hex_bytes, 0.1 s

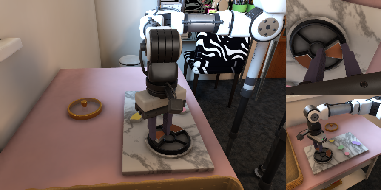R 43 351 408, 1 100 0, -89 1 -45, 30. Base. Camera 413, 0 51 86, 100 0 0

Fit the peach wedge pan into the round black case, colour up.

7FC8058187FF802808C86800800800
